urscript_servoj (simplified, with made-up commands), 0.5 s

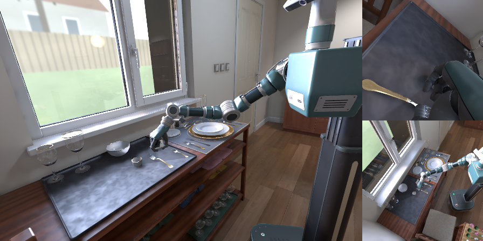R joints 48 14 -31 59 55 -65 -37, 692 -51 824, 4 5 -100, 62 78 6, 12, tips 18 28 107, 18 66 108, 6 44 74, -10 40 66, -21 39 59. Torso joints 693. Base. Camera 409 714 1245, 19 -93 -31, -98 -18 -7
servoj([0.8419, 0.2408, -0.5363, 1.0268, 0.9546, -1.1259, -0.6533])
rq_move(224)
set_thumb([0.018, 0.028, 0.107])
set_index([0.018, 0.066, 0.108])
set_middle([0.006, 0.044, 0.074])
set_ring([-0.010, 0.040, 0.066])
set_little([-0.021, 0.039, 0.059])
set_torso([0.693])
set_base([0.000, 0.000, 0.0000])

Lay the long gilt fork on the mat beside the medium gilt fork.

servoj([0.8705, 0.2083, -0.5354, 0.9378, 0.9913, -1.1112, -0.7452])
set_ring([-0.010, 0.040, 0.065])
set_little([-0.022, 0.039, 0.059])
set_base([0.000, 0.000, -0.0003])
